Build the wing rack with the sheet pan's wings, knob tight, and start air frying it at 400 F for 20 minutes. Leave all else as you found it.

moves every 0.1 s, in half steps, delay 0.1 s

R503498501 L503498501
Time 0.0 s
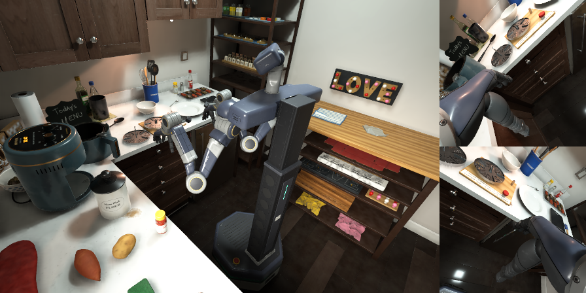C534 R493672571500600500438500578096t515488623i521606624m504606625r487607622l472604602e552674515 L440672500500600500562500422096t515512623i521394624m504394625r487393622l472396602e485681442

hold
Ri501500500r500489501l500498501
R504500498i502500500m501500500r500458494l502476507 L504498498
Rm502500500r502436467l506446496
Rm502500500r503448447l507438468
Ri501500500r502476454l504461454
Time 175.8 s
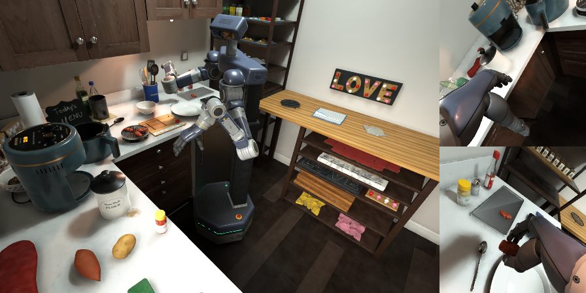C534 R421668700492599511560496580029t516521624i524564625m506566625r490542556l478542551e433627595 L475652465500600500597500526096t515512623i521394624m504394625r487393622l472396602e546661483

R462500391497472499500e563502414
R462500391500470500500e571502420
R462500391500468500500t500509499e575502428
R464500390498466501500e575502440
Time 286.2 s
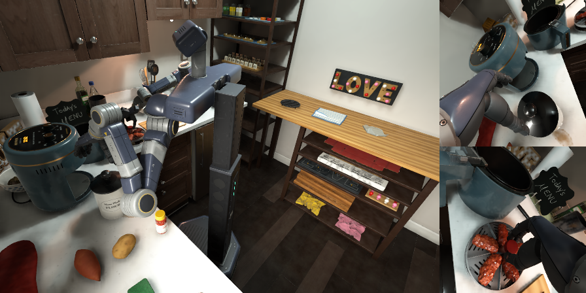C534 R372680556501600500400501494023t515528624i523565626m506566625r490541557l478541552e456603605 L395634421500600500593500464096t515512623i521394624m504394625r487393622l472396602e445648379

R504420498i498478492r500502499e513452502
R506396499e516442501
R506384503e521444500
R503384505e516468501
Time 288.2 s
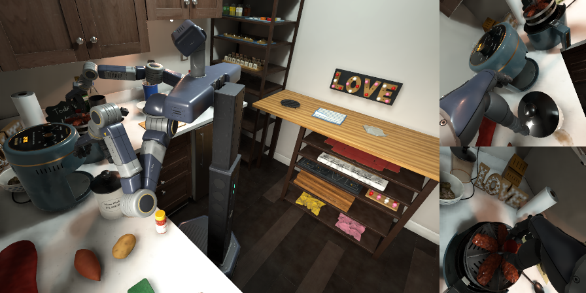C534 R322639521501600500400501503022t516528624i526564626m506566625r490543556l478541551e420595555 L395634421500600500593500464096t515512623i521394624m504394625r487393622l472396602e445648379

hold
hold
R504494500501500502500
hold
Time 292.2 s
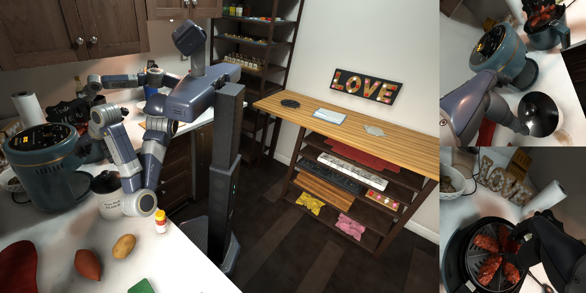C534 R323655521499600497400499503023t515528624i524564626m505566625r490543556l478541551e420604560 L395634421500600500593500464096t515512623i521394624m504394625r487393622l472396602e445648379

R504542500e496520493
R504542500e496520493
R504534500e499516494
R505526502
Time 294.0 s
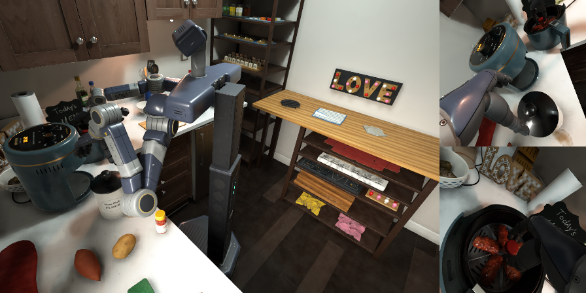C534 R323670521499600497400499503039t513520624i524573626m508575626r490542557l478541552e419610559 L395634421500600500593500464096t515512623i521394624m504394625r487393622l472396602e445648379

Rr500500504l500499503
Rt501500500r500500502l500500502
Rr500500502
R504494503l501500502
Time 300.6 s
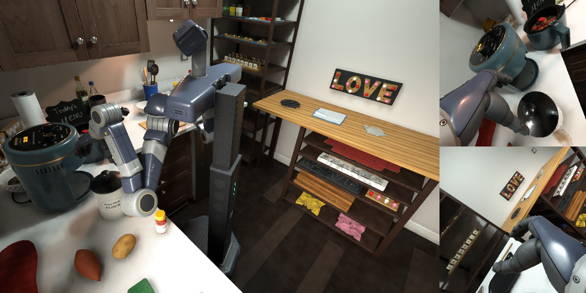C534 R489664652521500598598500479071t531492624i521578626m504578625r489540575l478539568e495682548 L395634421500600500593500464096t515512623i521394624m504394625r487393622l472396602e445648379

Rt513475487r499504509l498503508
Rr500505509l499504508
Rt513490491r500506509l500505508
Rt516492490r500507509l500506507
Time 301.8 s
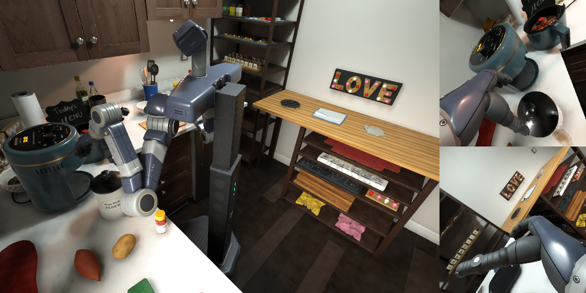C534 R489665652521500598598500479087t586475591i521578626m504577626r488562605l476554592e495682548 L395634421500600500593500464096t515512623i521394624m504394625r487393622l472396602e445648379

Rt509501491r500502504l500502504
Rr500502504l500503504
Rr500503504l500503503
Rr500503504l500503503
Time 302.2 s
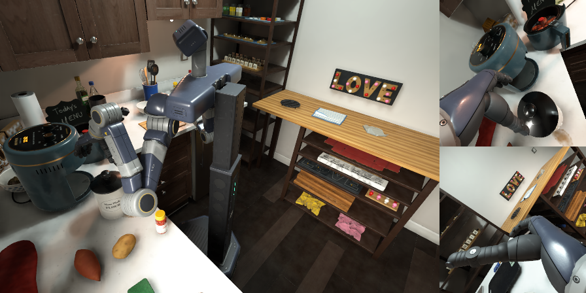C534 R489665652521500598598500479082t596481585i521578626m504577626r488565611l476558597e495682548 L395634421500600500593500464096t515512623i521394624m504394625r487393622l472396602e445648379

Rr500496503l500497502
Rr499504504l500503503
Rr499505504l499504503
Rr500508504l499506503
Rr500506503l499505503
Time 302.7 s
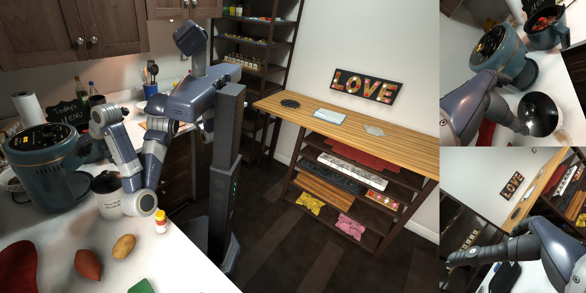C534 R489665652521500598598500479082t596481585i521578626m504577626r488569616l476561601e495682548 L395634421500600500593500464096t515512623i521394624m504394625r487393622l472396602e445648379

Rr500505503l500504503
Rr500504503l500504502
Rr500504503l500504502
Rr500504502l499504502
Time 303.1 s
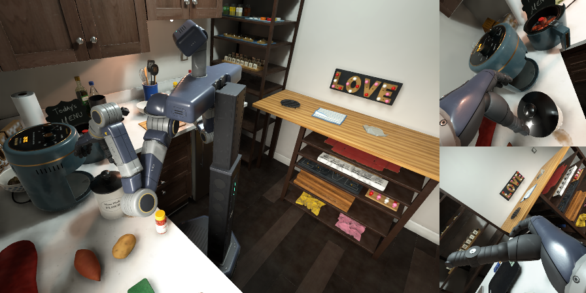C534 R489665652521500598598500479082t596480585i521578626m504577626r488575620l475566604e495682548 L395634421500600500593500464096t515512623i521394624m504394625r487393622l472396602e445648379

hold
Rl499504502
Rl500504502
Rl500504501
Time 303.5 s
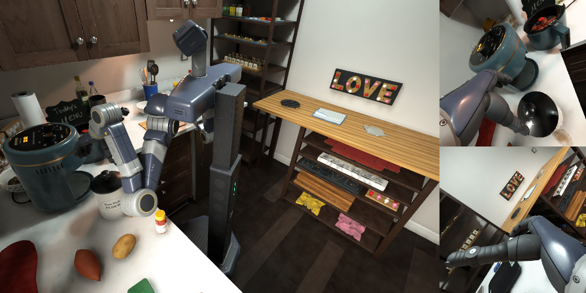C534 R489665652521500598598500479082t596480585i521578626m504577626r488578621l474571607e495682548 L395634421500600500593500464096t515512623i521394624m504394625r487393622l472396602e445648379

Rl499504501
Rl499504501
Rl499504501
Rl499504501
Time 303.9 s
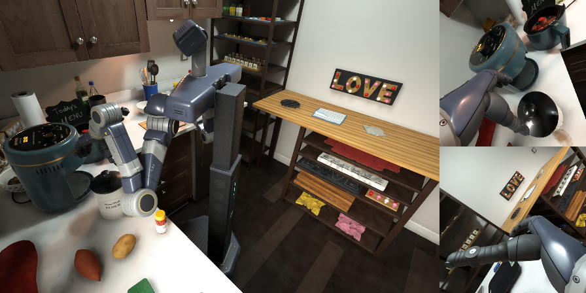C534 R489665652521500598598500479083t596480584i521578626m504577626r488579621l473577609e495682548 L395634421500600500593500464096t515512623i521394624m504394625r487393622l472396602e445648379

hold
hold
hold
hold
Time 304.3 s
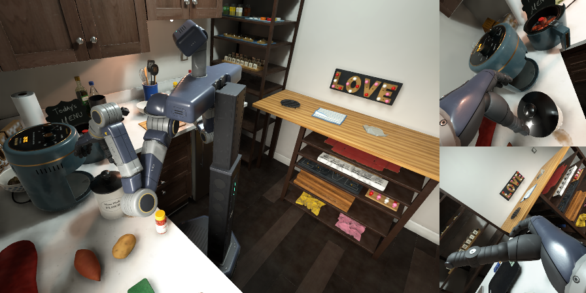C534 R489665652521500598598500479083t596480584i521578626m504577626r488579621l472580609e495682548 L395634421500600500593500464096t515512623i521394624m504394625r487393622l472396602e445648379

hold
hold
hold
Li501500500r500508501l500501501
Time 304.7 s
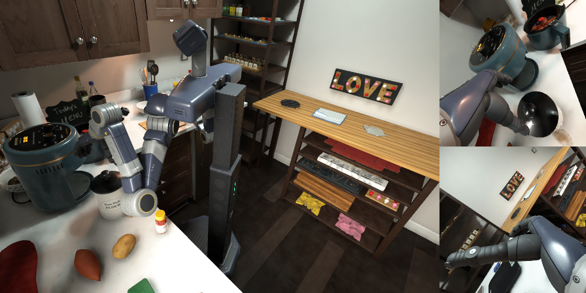C534 R489665652521500598598500479083t596480584i521578626m504577626r488579621l472580609e495682548 L395634421500600500593500464096t515512623i521394624m504394625r487393622l472396602e445648379

Li502500500m501500500r500538496l502520507
Lm502500500r502563471l505552499
Li502500500r502555450l507563472
Lr502529451l505543452
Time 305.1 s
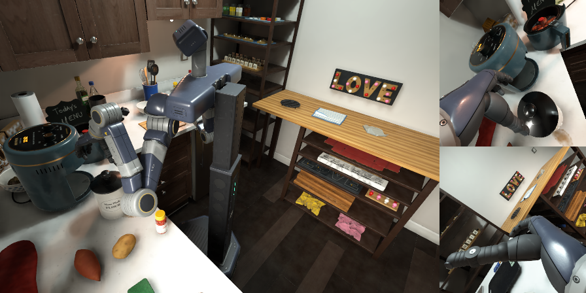C534 R489665652521500598598500479083t596480584i521578626m504577626r488579621l472580609e495682548 L395634421500600500593500464096t515512623i523394624m505394625r488445607l475432608e445648379

Lr501506472
Ll500500481
Lr501499497
Lr500500498l501500498 B499501503
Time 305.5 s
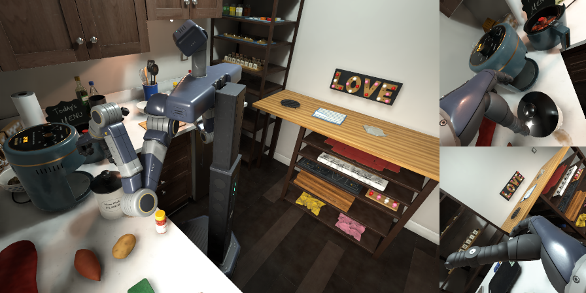C534 R489665652521500598598500479083t596480584i521578626m504577626r488579621l472580609e495682548 L395634421500600500593500464096t515512623i524395624m506394625r490461568l478461562e445648379

B495503514
R502500499 Lr500500499 B490506528
B485509542
B480512553
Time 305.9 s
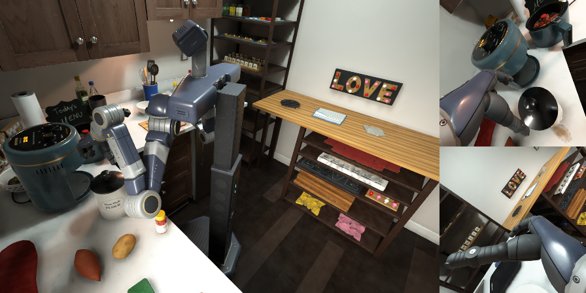C534 R481665650515500599599500485083t596479584i521578626m504577626r488579621l472580609e493682545 L401634413500600499595500470096t515512623i524395624m506394625r490460566l479461560e456648372

B477513562
B475514568
B474514571
R501500502498500501500 B474514570
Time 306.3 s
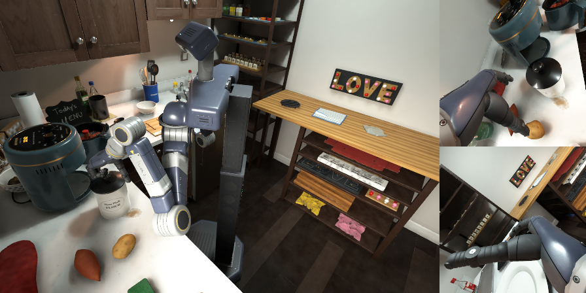C534 R457665634496500600600500504083t596479584i521578626m504577626r488579621l472580609e489682534 L425634387500600500599500489096t515512623i524395624m506394625r490460566l479461560e488648358

B475514566
B478513560
B481511551
B486508540
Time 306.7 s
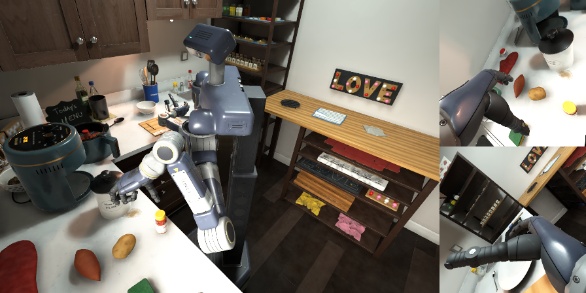C534 R436664615476500597597500524083t596479584i521578626m504577626r488579621l472580609e487682524 L454634366500600500600500509096t515512623i524395624m506394625r490460566l479461560e519648350

R498504505 B491505527
B496503512
B498503507
B497506516
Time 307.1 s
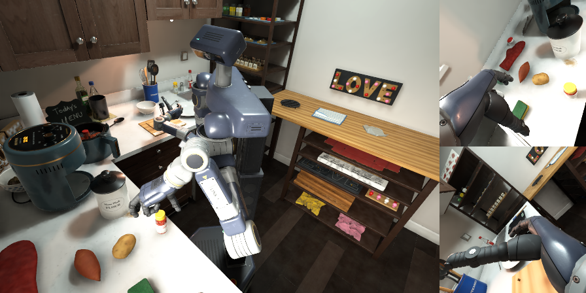C534 R430665608469500595595500531083t596479584i521578626m504577626r488579621l472580609e486682521 L465634361500600500599500516096t515512623i524395624m506394625r490460566l479461560e529648349

B494512532
B490517545
B487521556
B486524564
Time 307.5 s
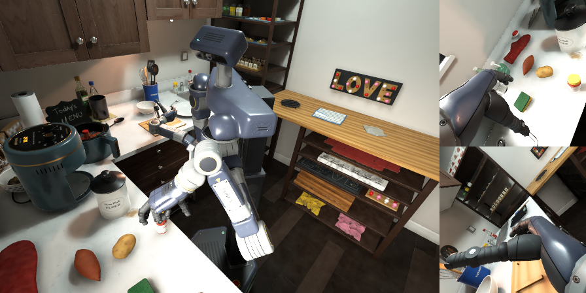C534 R418665593459500591591500541083t596479584i521578626m504577626r488579621l472580609e484682511 L479634351501600500596500526096t515512623i524395624m506394625r490460566l479461560e549648346

B485526569
B484526571
B484525570
B486524566
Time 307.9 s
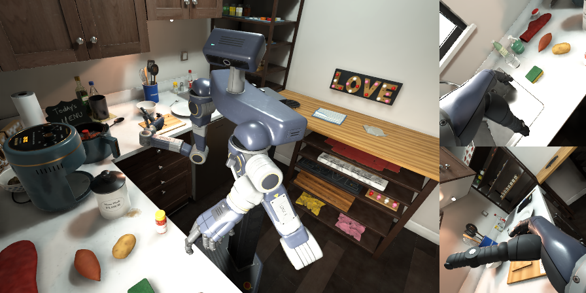C534 R402665558440500580580500560084t596479584i521578626m504577626r488579621l472580609e484682493 L514634336500600500588500547096t515512623i524395624m506394625r490460566l479461560e582648346

B487522559
B489518550
B492514538
B495509524
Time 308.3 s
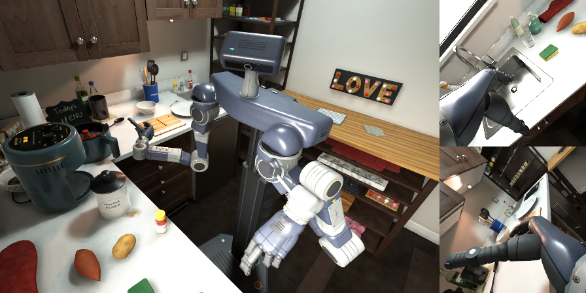C534 R395664529428500569569500572084t596479584i521578626m504577626r488579621l472580609e486682480 L544634329500600500579500561096t515512623i524395624m506394625r490460566l479461560e606648350

B498504510
hold
hold
hold
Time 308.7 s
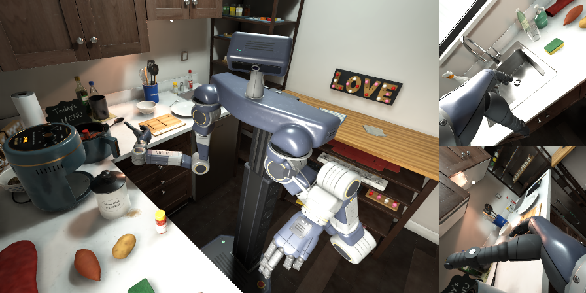C534 R393665524426500567567500574084t596479584i521578626m504577626r488579621l472580609e486682479 L548634329500600500577500563096t515512623i524395624m506394625r490460566l479461560e609648351

hold
hold
hold
hold
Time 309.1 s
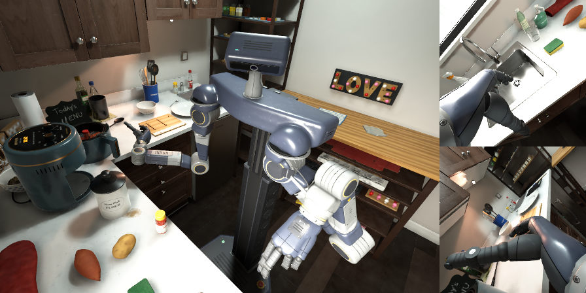C534 R394665524425500567567500575084t596479584i521578626m504577626r488579621l472580609e486682479 L548634329500600500577500563096t515512623i524395624m506394625r490460566l479461560e609648351

hold
R490510494
R478522484
R464536471500502500500
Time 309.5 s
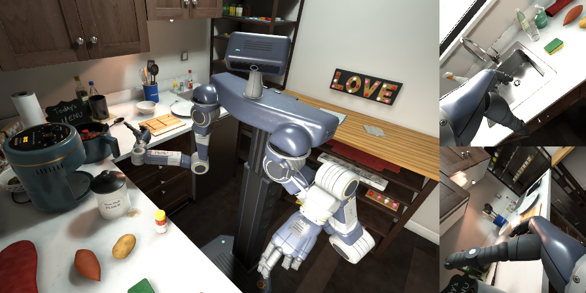C534 R392666523426500567567500574084t596479584i521578626m504577626r488579621l472580609e484682480 L548634329500600500577500563096t515512623i524395624m506394625r490460566l479461560e609648351

R450548461500504500500
R441554457
R436552457500502500500
R436536464
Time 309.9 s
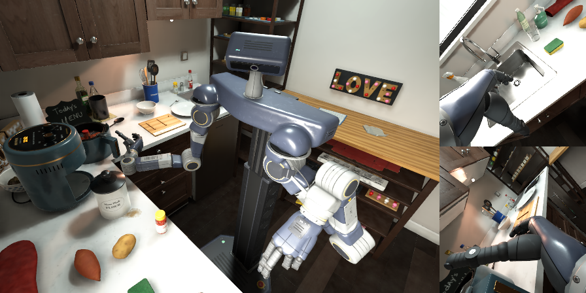C534 R380677514427500568568500573084t596479584i521578626m504577626r488579621l472580609e468678481 L548634329500600500577500563096t515512623i524395624m506394625r490460566l479461560e609648351

R436522477
R442512497e433466493
R448506512e442468497
R455502522
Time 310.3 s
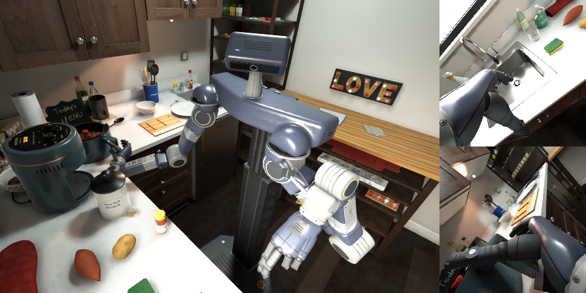C534 R366682511427499569569500573084t596479584i521578626m504577626r488579621l472580609e452670479 L548634329500600500577500563096t515512623i524395624m506394625r490460566l479461560e609648351

R461500525
R473500521
R483500516
R493498508
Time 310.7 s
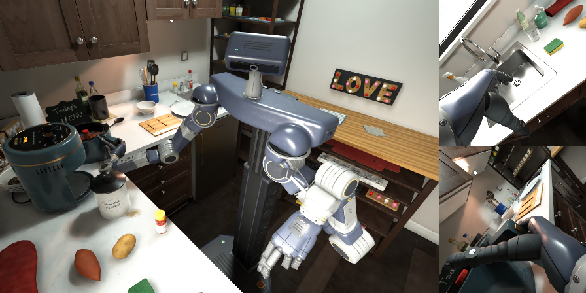C534 R358682515427500569569500573084t596479584i521578626m504577626r488579621l472580609e446666479 L548634329500600500577500563096t515512623i524395624m506394625r490460566l479461560e609648351

R500498504
hold
hold
Ri500494500m500493500r500493500l500494500
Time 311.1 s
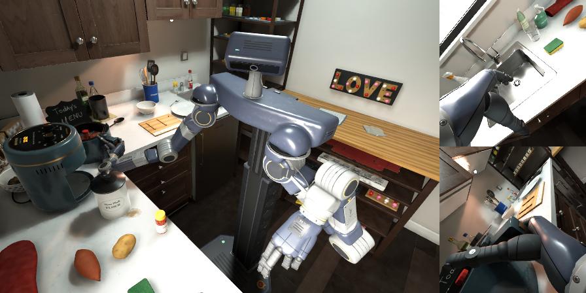C534 R358682516427500568568500573084t596479584i521578626m504577626r488579621l472580609e446666479 L548634329500600500577500563096t515512623i524395624m506394625r490460566l479461560e609648351

Ri501492501m499492502r498492502l499486500
Ri501484497m500484495r499484496l499485500
Ri501484496m501484494r500484496l501485499
Ri500484495m501485493r501485495l503487497
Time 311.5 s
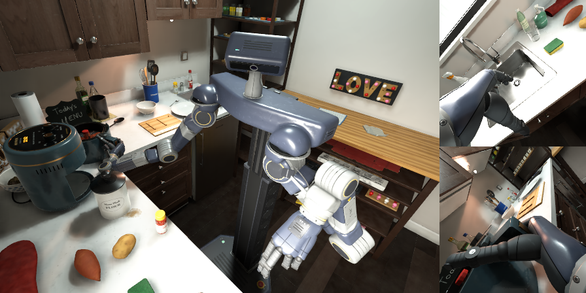C534 R358682516427500568568500573068t596479584i522562624m504562622r487563619l471564609e446666479 L548634329500600500577500563096t515512623i524395624m506394625r490460566l479461560e609648351

Ri499485494m501486492r502486493l505487496
Ri498485493m500487492r502486493l505488495
Ri498486492m500487491r502487492l505488494
Ri498487491m501488490r501488491l504489494
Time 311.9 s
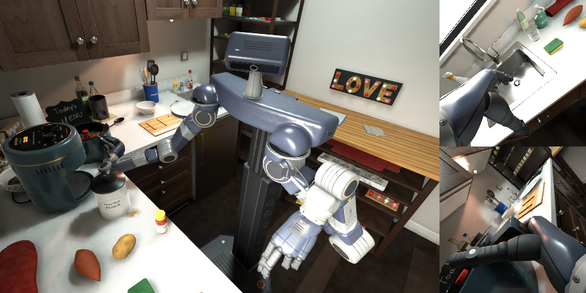C534 R358682516427500568568500573051t596479584i520544616m505545613r489546611l477548604e446666479 L548634329500600500577500563096t515512623i524395624m506394625r490460566l479461560e609648351

Ri499489491m501489489r501489490l504489493
Ri499492493m500490489r501489490l504490492
Ri499495494m500491488r502490489l504491491
Ri500500497m500499494r501496493l503495494
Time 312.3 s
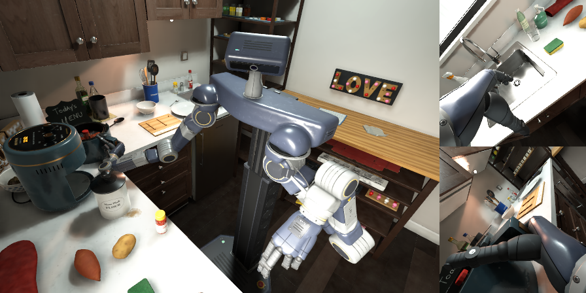C534 R358682516427500568568500573039t596479584i519532606m505532599r490532599l480535594e446666479 L548634329500600500577500563096t515512623i524395624m506394625r490460566l479461560e609648351

Ri500499496m500495490r501492488l504493491
Ri500499495m500496490r501493488l504493490
Ri500498495m500496490r501494488l505493490
Rt499497498i500498495m500499493r500498492l505495489
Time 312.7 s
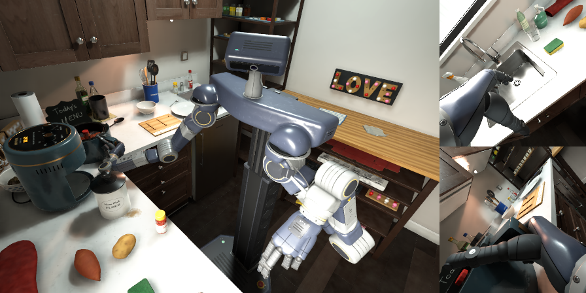C534 R358682516427500568568500573036t596479584i519531600m505527587r492524585l482527584e446666479 L548634329500600500577500563096t515512623i524395624m506394625r490460566l479461560e609648351

Ri500498495m500501495r500500494l506496489
Rt499497498i500499495m500501495r499501495
Ri500499495m500501495r499501495l505499492
Rt501499498i500500495m500502495r499502496
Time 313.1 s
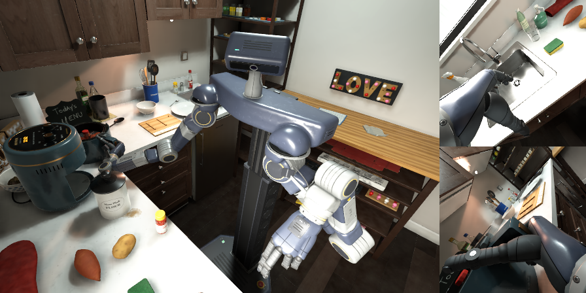C534 R357682516427499569569499573038t595476581i519529594m505528580r492524577l483525578e446666479 L548634329500600500577500563096t515512623i524395624m506394625r490460566l479461560e609648351

Rt503501497i500500496m500502496r499502496
hold
hold
Rt497501504i500501496m500503496r499503497l500504500
Rt495501508r499502496l500502498
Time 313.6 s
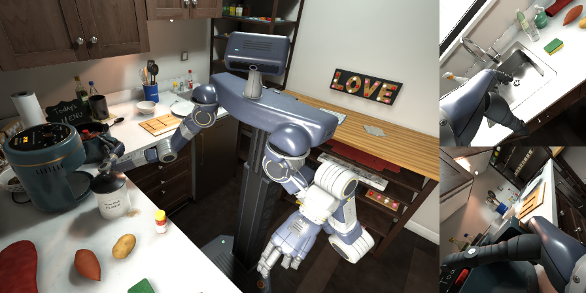C534 R357682517427499569569499573038t598477579i519529590m505530576r492526574l483525575e446666479 L548634329500600500577500563096t515512623i524395624m506394625r490460566l479461560e609648351

Rt493501510i500501495m500502496r499502495
Rt498502504i500501495m500502495r499502495l502501499
Rt502501497i500501495m500502494r500502495l501501499
Rt502498494i500501495r499501494
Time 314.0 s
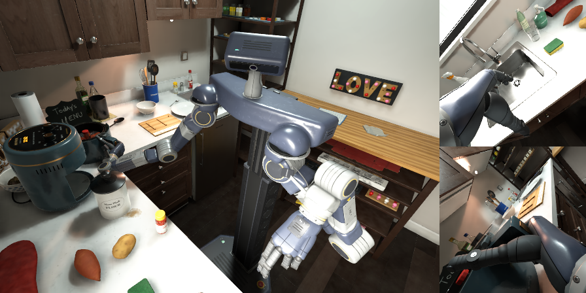C534 R357682516427499568569500573038t592479587i519531583m505533572r491529570l482528574e446666479 L548634329500600500577500563096t515512623i524395624m506394625r490460566l479461560e609648351

Rt502495493i500501495r499501493l501501499
hold
hold
Rt501502502i500502496r500503496
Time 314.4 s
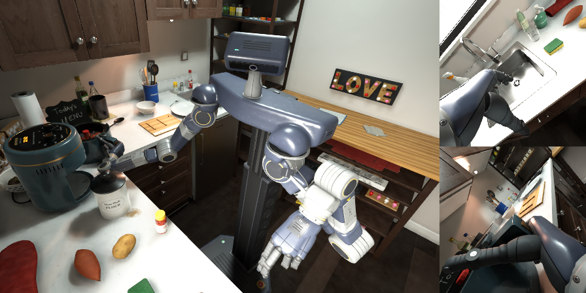C534 R357682516427499569569500573043t595475580i519532577m505534570r491529567l481529572e446666479 L548634329500600500577500563096t515512623i524395624m506394625r490460566l479461560e609648351

R508498498498500501500t500505504l501501500
R508494498500500504500t500504504i500502496l500502499
R507488501503500510500t498499500i501502496
R507482501503498514500t500498498i501502496r500501496
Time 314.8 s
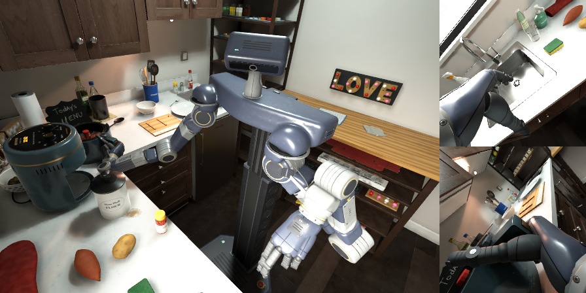C534 R357681516428497569569501572038t596481585i519534573m505534570r491531567l480530572e445665478 L548634329500600500577500563096t515512623i524395624m506394625r490460566l479461560e609648351

R507476501503498519500t502497494i501502496
R506472503504498520500
R505468504505498522500t502497494i500502495
R505464504504500525500t502497494l501502499
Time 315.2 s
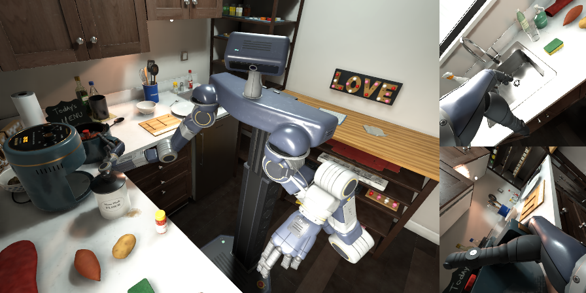C534 R358678517428487568568505573041t597478580i520535575m505534572r491531568l479530571e447666480 L548634329500600500577500563096t515512623i524395624m506394625r490460566l479461560e609648351

R509456509503498523500t502497494
R519442515503492519500t502499495
R529426521501488515500t497500505l501502500e548526540
R537418523499486516500t496500507e554526537
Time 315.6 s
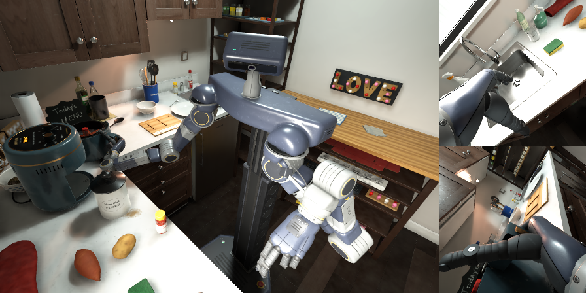C534 R360671520426483565565507576043t600476574i519535578m505533574r491531569l478532571e454671485 L547634329501600500577500563096t515512623i524395624m506394625r490460566l479461560e609648351

R541426521500484518500e559526525
R542442516501482520500e564528514
R545452512500478518500e575528505
R550458514500474518500e588528492
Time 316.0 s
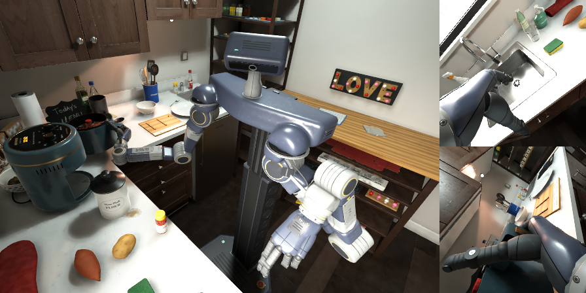C534 R368660524418484556555508583042t595477582i519535578m505533574r491531570l478533571e470677488 L548634329500600500577500563096t515512623i524395624m506394625r490460566l479461560e609648351

R555464514500472518500e593526475
R557466513498472517500e590522461
R553466510498476517500
R545468508498480517500
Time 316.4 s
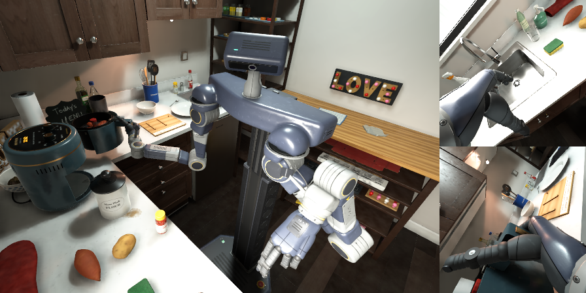C534 R378656527409484538537508593042t595477582i519535578m505533574r491531570l478533571e490682479 L548634329500600500577500563096t515512623i524395624m506394625r490460566l479461560e609648351

R532474505496484518500
R525478505496490518500
R517480502495494516500
hold
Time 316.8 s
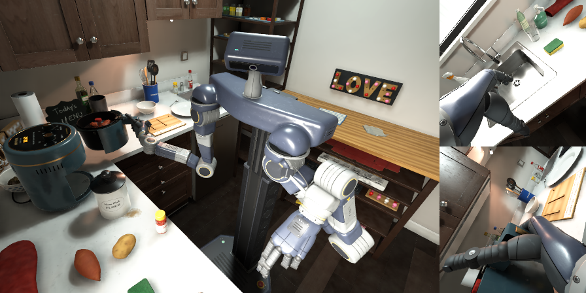C534 R384654528406483528527508596042t595477582i519535578m505533574r491531569l478533571e497683472 L548634329500600500577500563096t515512623i524395624m506394625r490460566l479461560e609648351

hold
hold
hold
hold
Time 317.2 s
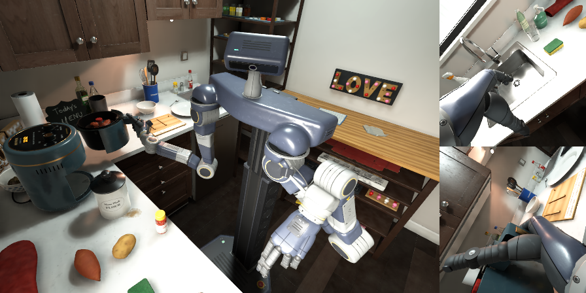C534 R384653528405483527526507596042t595477582i519535578m505533574r491531570l478533571e497683472 L548634329500600500577500563096t515512623i524395624m506394625r490460566l479461560e609648351

hold
R505486497 B500500499
R503486494 B500500498
R501486493494498514500 B500500496
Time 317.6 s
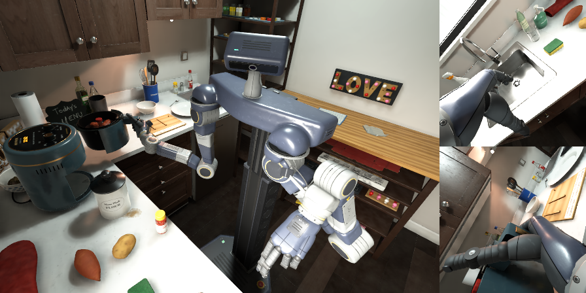C534 R384654528405483528527507596042t595477582i519535578m505533574r491531570l478533571e497683472 L547634329500600500577500563096t515512623i524395624m506394625r490460566l479461560e609648351

R499484489 B500500495
R497484486494496514500 B500500493
R497486481 B500500492
R496486480492496515500 B500500491
